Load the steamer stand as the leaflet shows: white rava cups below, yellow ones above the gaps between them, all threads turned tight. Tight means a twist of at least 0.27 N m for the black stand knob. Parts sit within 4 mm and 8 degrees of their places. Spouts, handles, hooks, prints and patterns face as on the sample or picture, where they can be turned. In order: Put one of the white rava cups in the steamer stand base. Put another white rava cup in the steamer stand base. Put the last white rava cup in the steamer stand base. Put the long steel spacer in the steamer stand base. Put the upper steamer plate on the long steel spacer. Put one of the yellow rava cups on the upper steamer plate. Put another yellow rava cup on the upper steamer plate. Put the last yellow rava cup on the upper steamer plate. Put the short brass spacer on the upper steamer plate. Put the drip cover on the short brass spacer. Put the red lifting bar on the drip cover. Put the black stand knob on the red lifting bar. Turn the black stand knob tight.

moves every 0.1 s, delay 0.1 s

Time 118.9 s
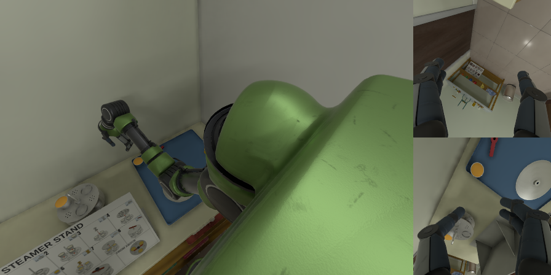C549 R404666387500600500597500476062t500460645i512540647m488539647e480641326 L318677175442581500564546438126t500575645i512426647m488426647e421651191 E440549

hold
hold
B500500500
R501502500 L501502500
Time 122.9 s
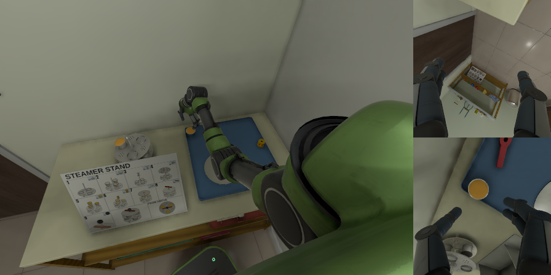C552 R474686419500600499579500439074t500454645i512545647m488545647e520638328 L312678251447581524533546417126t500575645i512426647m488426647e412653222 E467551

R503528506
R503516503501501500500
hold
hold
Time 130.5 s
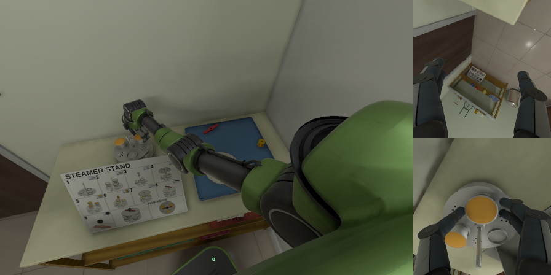C552 R411687394502600501587499451061t500460645i512539647m488539647e487620325 L312678250447581524533546417126t500575645i512426647m488426647e413653222 E467551

R502491499t500493500i500506500m500507500
R503481499
R507467498
R514456496
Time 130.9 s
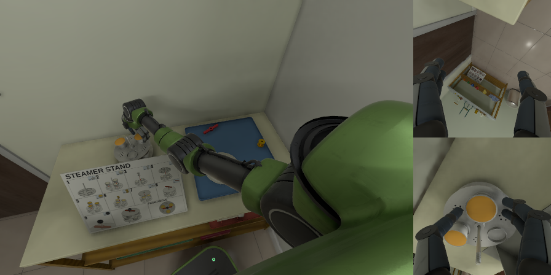C552 R411684394502600501587499451073t500454645i512544647m488544647e487622324 L312678250447581524533546417126t500575645i512426647m488426647e413653222 E467551

R530454492i500501500
R548460486
R563474482
R572487480
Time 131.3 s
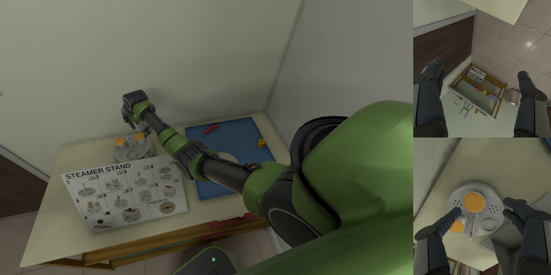C552 R420671392502600502587499451075t500453645i512545647m488545647e495632320 L313678250447581524533546417126t500575645i512426647m488426647e413653222 E467551

R576499479
R577507479
R577511479
R577513479499499500500
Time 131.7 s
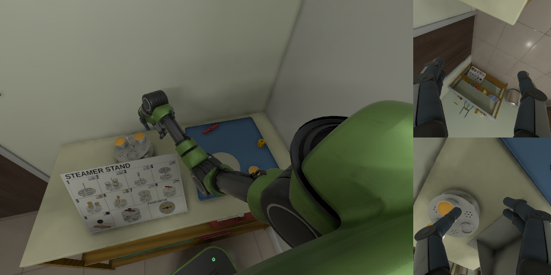C552 R442670386501600502587500451075t500453645i512545647m488545646e510645312 L312678251447581524533546417126t500575645i512426647m488426647e413653222 E467551

R577514479
R577514479
R576514479
R576513479
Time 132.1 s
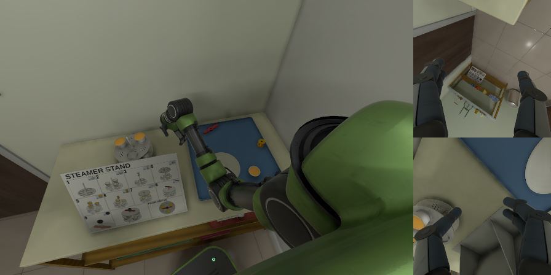C552 R463674381501600501588500452075t500453645i512545647m488545647e520652305 L312678251447581524533546417126t500575645i512426647m488426647e413653222 E467551

R576514479
R576514478499500500500
R575513479
R575513479
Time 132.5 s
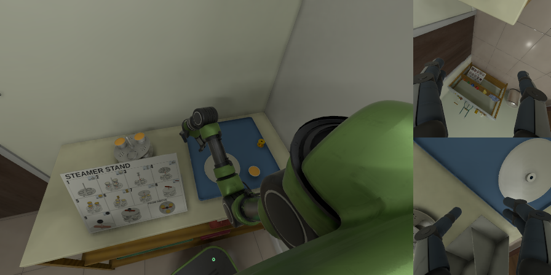C552 R490679375501600501588500452075t500453645i512545647m488545647e534659291 L312678251447581524533546417126t500575645i512426647m488426647e412653222 E467551

R575513479
R575514479
R575513479
R575513479
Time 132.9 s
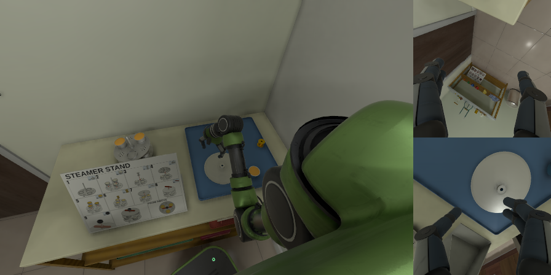C552 R510683370500600500588500452075t500453645i512545647m488545647e539661283 L312678251447581524533546417126t500575645i512426647m488426647e412653223 E467551

R575514479
R575514479500499500500
R575515479
R573517479
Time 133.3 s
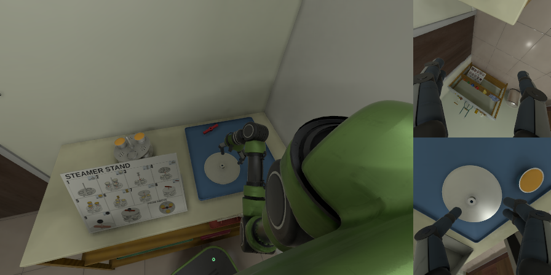C552 R536688363500600501588500453075t500453645i512545647m488545647e542662274 L312678251447581524533546417126t500575645i512426647m488426647e412653223 E467551

R566519481
R557520483
R542519488
R528517492
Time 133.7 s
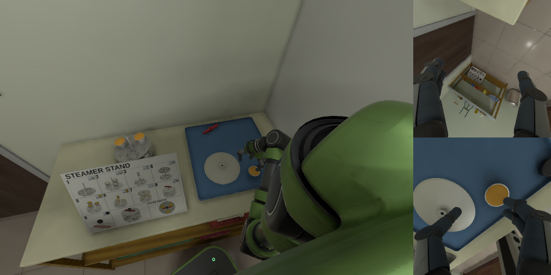C552 R554693359500600501588501453075t500453645i512545647m488545647e542662272 L312678251447581524533546417126t500575645i512426647m488426647e412653223 E467551

R515511495
hold
R503502499
hold
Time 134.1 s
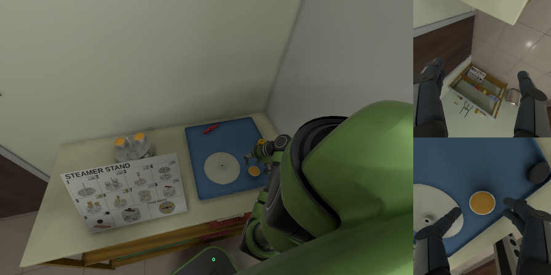C552 R561697357500600500588500453075t500453645i512545647m488545647e542662272 L312678251447581524533546417126t500575645i512426647m488426647e412653223 E467551

hold
hold
hold
hold
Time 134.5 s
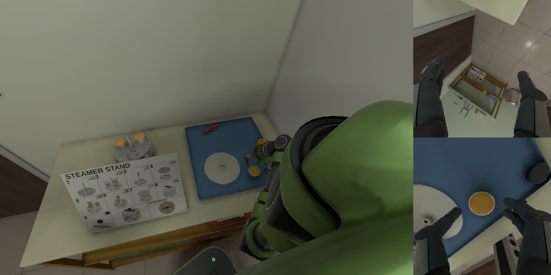C552 R562697357500600500588500453075t500453645i512545647m488545647e542662272 L312678251447581524533546417126t500575645i512426647m488426647e412653223 E467551

R500500500
hold
hold
R498506499t500506500i500495500m500495500
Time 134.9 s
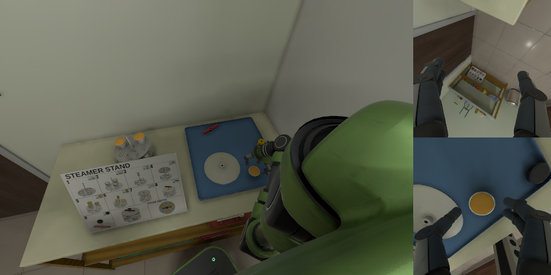C552 R561697357500600500588500453075t500453645i512545647m488545647e542662272 L312678251447581524533546417126t500575645i512426647m488426647e412653223 E467551

R496513498
R496520497i500495500m500495500
R498523498t500505500i500495500m500495500
R499521499t500505500i500495500m500495500
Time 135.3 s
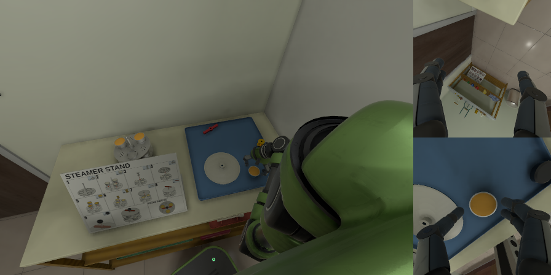C552 R560701357500600500588500453064t500459645i512540647m488540647e542662270 L312678251447581524533546417126t500575645i512426647m488426647e412653223 E467551

R500517499t500505500i500495500m500495500
Rt500505500i500495500m500495500
R501505499t500505500i500495500m500495500
Rt500505500i500495500m500495500
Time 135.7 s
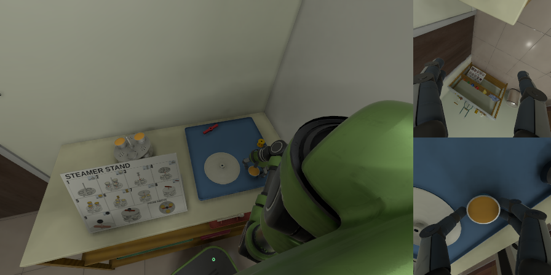C552 R560706357500600500588500453053t500465645i512535647m488535647e541662270 L312678251447581524533546417126t500575645i512426647m488426647e412653223 E467551

Rt500499500i500495500m500495500
Rt500503499i500497499m500498499
Rt500508498i500495499m500495499
Rt500513498i500493499m500493499
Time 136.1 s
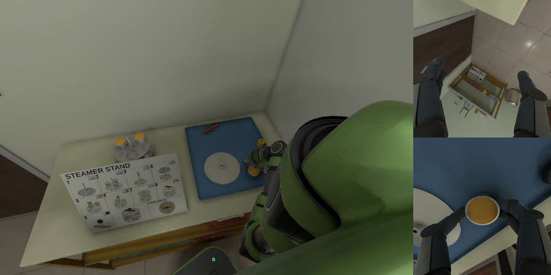C552 R560707357500600500588500453050t500465645i512532647m488533646e541662270 L312678251447581524533546417126t500575645i512426647m488426647e412653223 E467551

Rt500512498i500493499
Ri500491498m500492499
hold
R501499499m500491498
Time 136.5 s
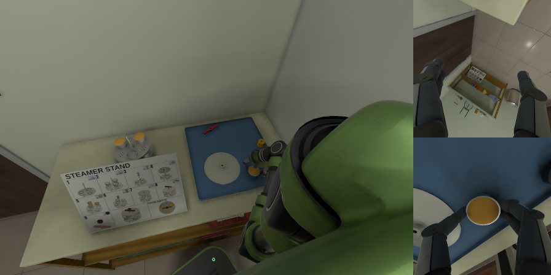C552 R560707356500600500588500453048t500468645i512532647m488533646e541662270 L312678251447581524533546417126t500575645i512426647m488426647e412653223 E467551

R500493499
R498486500
R487478501500499500500
R474473502500497500500
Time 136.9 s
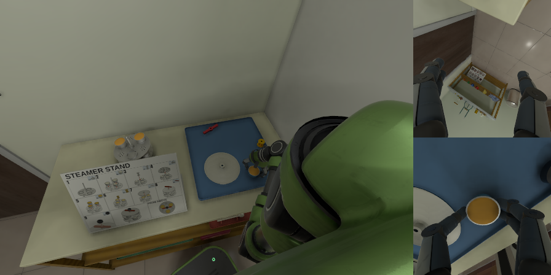C552 R560704356500600500588500453048t500468645i512532646m488533646e541662270 L312678251447581524533546417126t500575645i512426647m488426647e412653223 E467551

R457472504500494500500
R444473505500491500500
R434475506500489501500
R429477506500487501500
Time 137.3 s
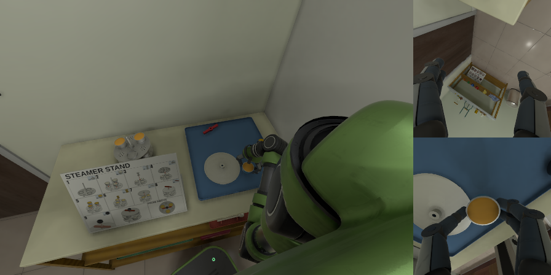C552 R546696358501600500591499459048t500468645i512532646m488533646e541662270 L312678251447581524533546417126t500575645i512426647m488426647e412653223 E467551

R427479507500486501500
R426480507500485501500
R426480507500485501500
R426480507500484501500
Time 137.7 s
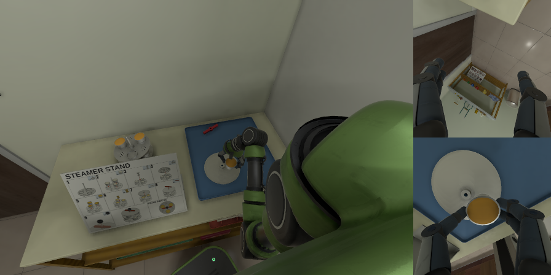C552 R524690360501600500596499473048t500468645i512532646m488532646e541662274 L312678251447581524533546417126t500575645i512426647m488426647e412653223 E467551

R426481506500483501500
R425481506500483501500
R425481506500482501500
R426481507500482501500
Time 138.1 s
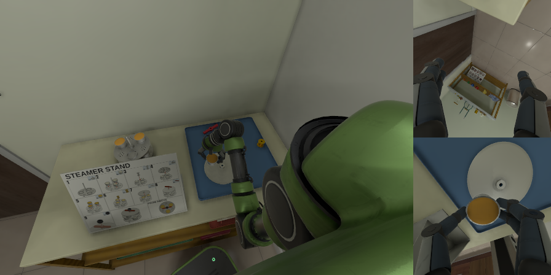C552 R501684362501600500600499490048t500468645i512532646m488532646e538661284 L312678251447581524533546417126t500575645i512426647m488426647e412653223 E467551

R426480507500482501500
R426480507500482501500
R426480507500482501500
R426480506500482501500
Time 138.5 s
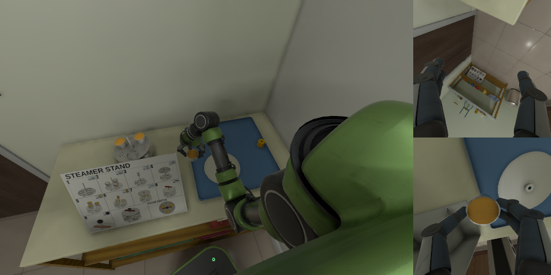C552 R477678364501600500600499510048t500468645i512532646m488532646e528657296 L312678251447581524533546417126t500575645i512426647m488426647e412653223 E467551

R426480506500482501500
R426480506500482501500
R426480507500483501500
R427480507500484501500
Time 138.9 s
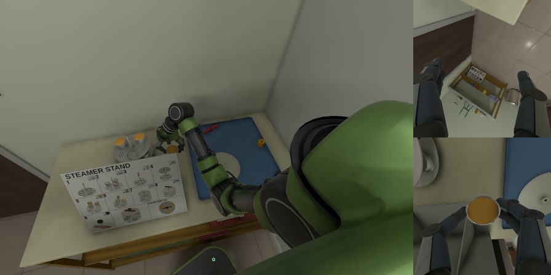C552 R454673365501600500596499529048t500468645i512532646m488532646e515650307 L312678251447581524533546417126t500575645i512426647m488426647e413653222 E467551

R427481507500484501500
R427483506500485501500
R426488506500486501500
R427496506500487501500
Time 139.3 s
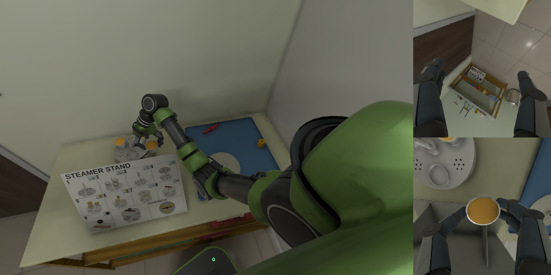C552 R431668367501600500589500545048t500468645i512532646m488532646e499638316 L312678251447581524533546417126t500575645i512426647m488426647e413653222 E467551

R434511506500488501500
R444524505501490501500
R462533503501493501500
R478534501501496501500
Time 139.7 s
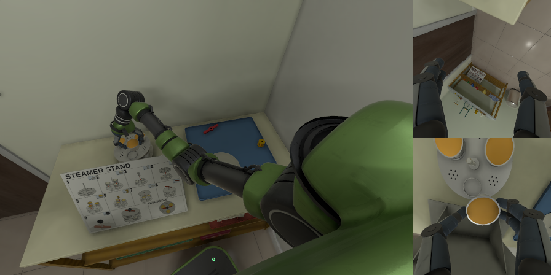C552 R410671369501600499583500556048t500468645i512532646m488532646e487624321 L312678251447581524533546417126t500575645i512426647m488426647e413653222 E467551

R491530501
R498523500
hold
R501506499
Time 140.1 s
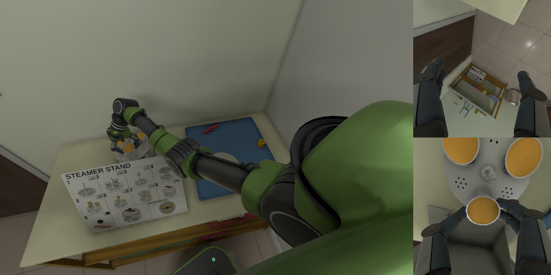C552 R406681369500600500582500558048t500468645i512532646m488532646e485621321 L313678250447581524533546417126t500575645i512426647m488426647e413653222 E467551

hold
hold
hold
hold
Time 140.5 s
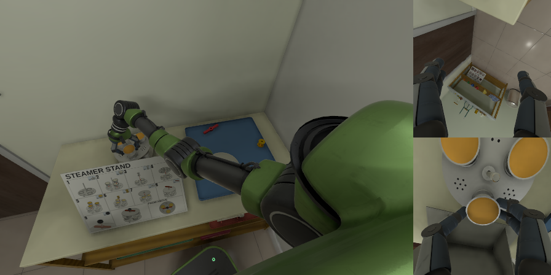C552 R405682369500600500582500558048t500468645i512532646m488532646e485622321 L313678250447581524533546417126t500575645i512426647m488426647e413653222 E467551

hold
hold
R503498500
hold
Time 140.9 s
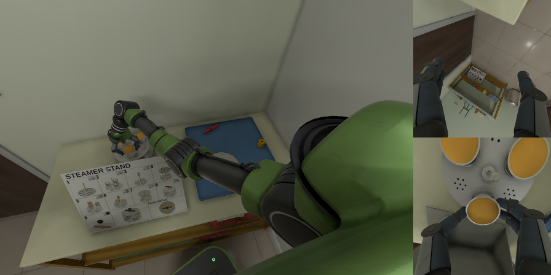C552 R405682369500600500582500558048t500468645i512532646m488532646e485622321 L313678250447581524533546417126t500575645i512426647m488426647e413653222 E467551

hold
hold
hold
R502504499
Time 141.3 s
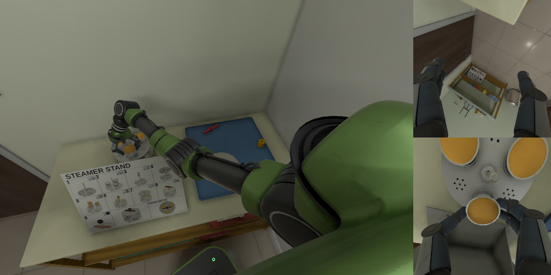C552 R406682369500600500582500558048t500468645i512532646m488532646e485622321 L313678250447581524533546417126t500575645i512426647m488426647e413653222 E467551

R502509499
R502513499
R502514499
R502512499
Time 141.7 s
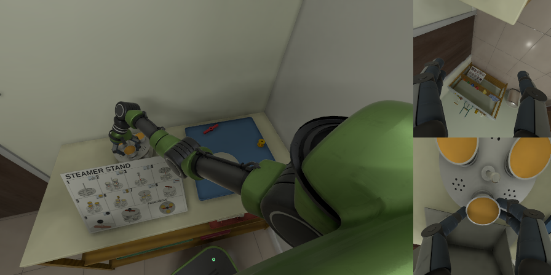C552 R406685369500600500582500558048t500468645i512532646m488532646e485621322 L313678250447581524533546417126t500575645i512426647m488426647e413653222 E467551

R502509499
R502505499
R502502499
hold
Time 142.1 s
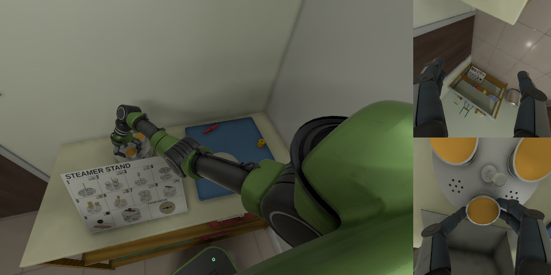C552 R406688369500600500582500558048t500468645i512532646m488532646e485621322 L313678250447581524533546417126t500575645i512426647m488426647e413653222 E467551

hold
R501499499
R500499499
hold
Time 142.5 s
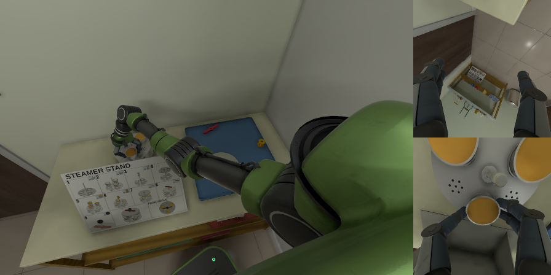C552 R406688369500600500582500558048t500468645i512532646m488532646e485621322 L313678250447581524533546417126t500575645i512426647m488426647e413653222 E467551

R500498498
hold
R501498498
hold
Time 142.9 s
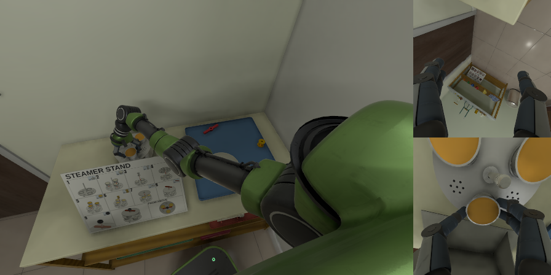C552 R405688369500600500582500558048t500468645i512532646m488532646e484620322 L313678250447581524533546417126t500575645i512426647m488426647e413653222 E467551

hold
hold
R501499499
hold
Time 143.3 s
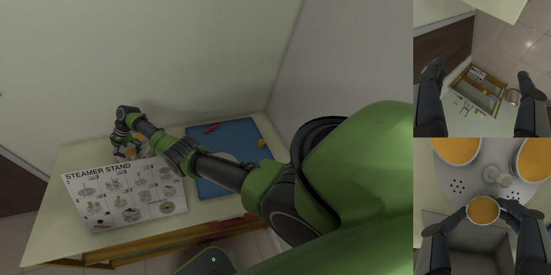C552 R405688369500600500582500558048t500468645i512532646m488532646e484620322 L313678250447581524533546417126t500575645i512426647m488426647e413653222 E467551

hold
hold
hold
hold
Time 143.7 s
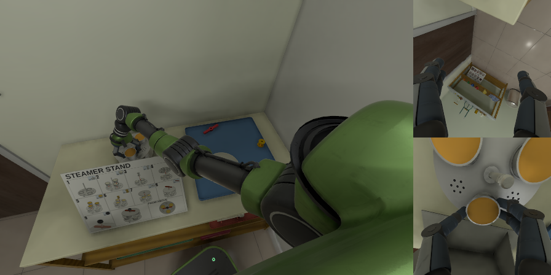C552 R405688369500600500582500558048t500468645i512532646m488532646e484620322 L313678250447581524533546417126t500575645i512426647m488426647e413653222 E467551

hold
hold
hold
R503498499
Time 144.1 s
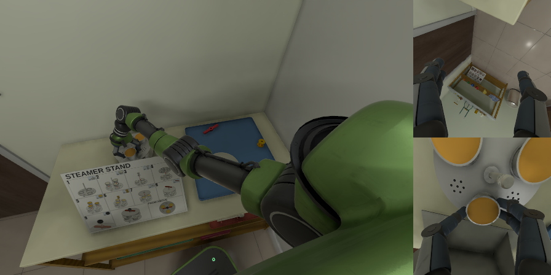C552 R405688369500600500582500558048t500468645i512532646m488532646e484620322 L313678250447581524533546417126t500575645i512426647m488426647e413653222 E467551

R504498499501500499500
hold
hold
R502499499500500500500
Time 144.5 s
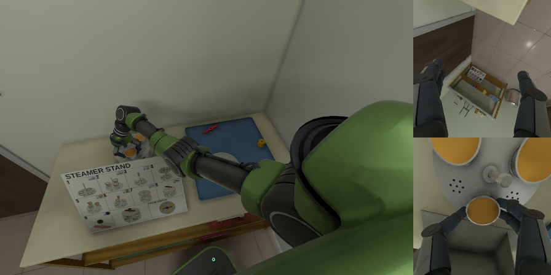C552 R405688369501600501582499558048t500468645i512532646m488532646e484621321 L313678250447581524533546417126t500575645i512426647m488426647e413653222 E467551

hold
hold
hold
Rt500508499i500493499m500494499
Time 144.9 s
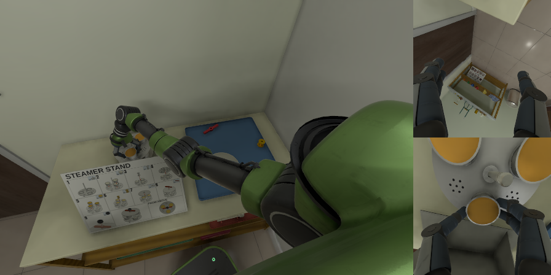C552 R405688369501600501582499558048t500468645i512532646m488532646e484621321 L313678251447581524533546417126t500575645i512426647m488426647e413653222 E467551

R502499499500499500500t500503500i500498500m500498500
Rt500499500i500501500m500501500
Rt500498500i500502500m500502500
Rt500497500i500503500m500503500
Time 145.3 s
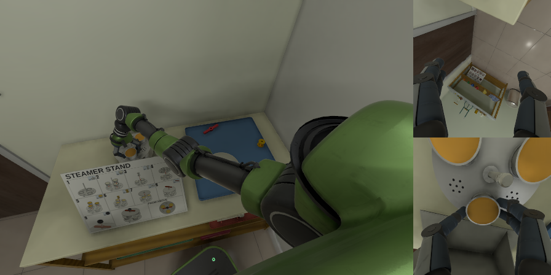C552 R405688369501600501581499558051t500466645i512534647m488534646e484620322 L313678250447581524533546417126t500575645i512426647m488426647e413653222 E467551

Rt500496500i500504500m500504500
Rt500495500i500505500m500505500
Rt500496500
Rm500502500
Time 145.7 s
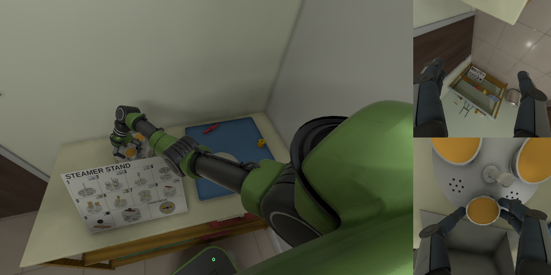C552 R405688369501600501581499558060t500461645i512538647m488538646e484620322 L313678251447581524533546417126t500575645i512426647m488426647e413653222 E467551

R502497500
R502491499
R503482500
R510471502
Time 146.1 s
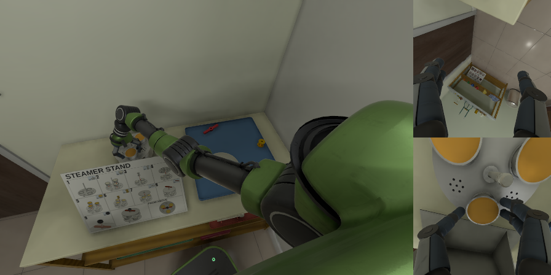C552 R405688369501600500581499558062t500460645i512539647m488539646e484620322 L313678251447581524533546417126t500575645i512426647m488426647e413653222 E467551

R520463505500501500500
R537465512500503500500
R553473517500505500500
R565485522500507500500
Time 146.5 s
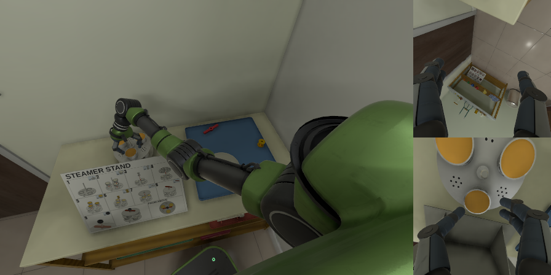C552 R410678370501600501582499558062t500460645i512539647m488539646e488625321 L313678251447581524533546417126t500575645i512426647m488426647e413653222 E467551

R571494524500508500500
R573501525500509500500
R573504525500510500500
R573506525499510500500
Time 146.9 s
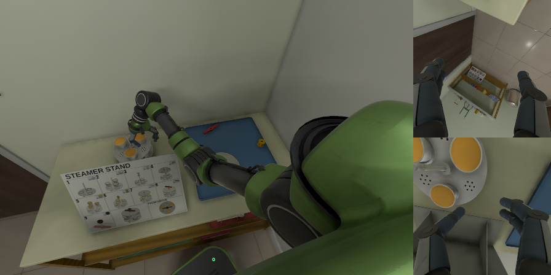C552 R433675379500600501587499550062t500460645i512539647m488539646e503636321 L312678251447581524533546417126t500575645i512426647m488426647e413653222 E467551

R573507525499510499500
R573508524500511499500
R573508524500511499500
R573508522500512500500
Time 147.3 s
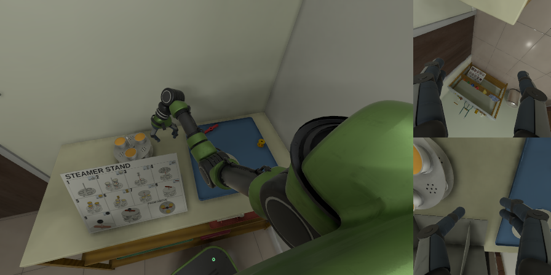C552 R455678388500600500592499540062t500460645i512539647m488539646e514642321 L312678251447581524533546417126t500575645i512426647m488426647e413653222 E467551

R573507521500512500500
R574508519500512500500
R575508517500512500500
R575508515500512500500
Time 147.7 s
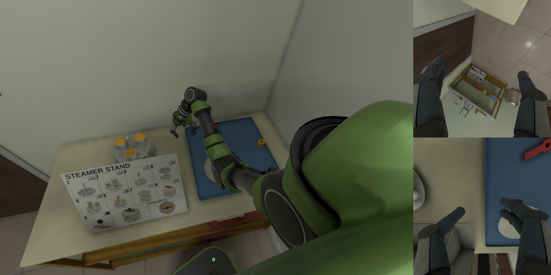C552 R477680395500600500596500528062t500460645i512539647m488539646e525645320 L312678250447581524533546417126t500575645i512426647m488426647e413653222 E467551

R575507513500513500500
R575508511500513499500
R576507509500513499500
R576508506500512499500
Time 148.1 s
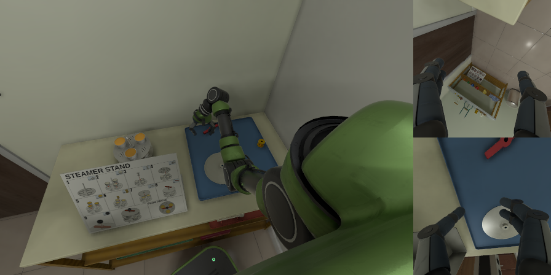C552 R500683400500600500599500514062t500460645i512539647m488539646e534647319 L312678251447581524533546417126t500575645i512426647m488426647e412653222 E467551

R576508504500512500500
R576508503500512500500
R576507502500512500500
R577507501501511499500
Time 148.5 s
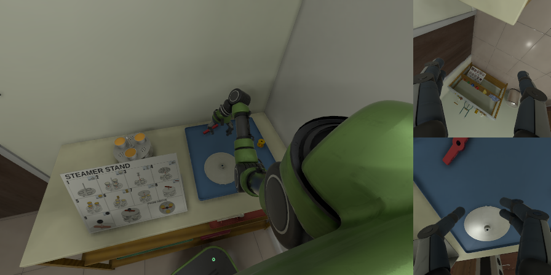C552 R523685402500600500600500501062t500460645i512539647m488539646e543649318 L312678251447581524533546417126t500575645i512426647m488426647e412653222 E467551

R576507500500511499500
R576508499500510499500
R576508499500510500500
R576510500500509500500
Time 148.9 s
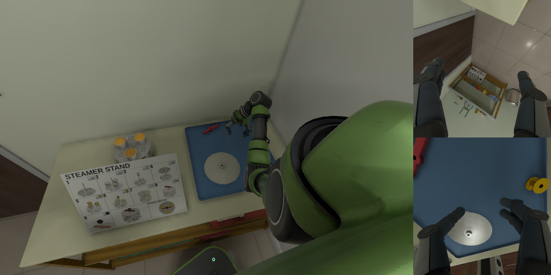C552 R547688403500600500599500489062t500460645i512539647m488539646e551648317 L312678251447581524533546417126t500575645i512426647m488426647e412653222 E467551

R574511500500509500500
R567513500500507499500
R558514499501506499500
R542515499
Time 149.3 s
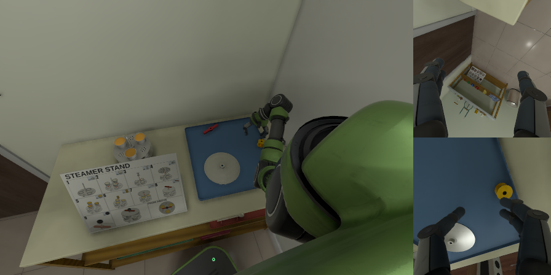C552 R567691403500600500598500481062t500460645i512539647m488539646e558646319 L312678251447581524533546417126t500575645i512426647m488426647e412653222 E467551

R528514499501503500500
hold
R506505498
R502501499500500499500
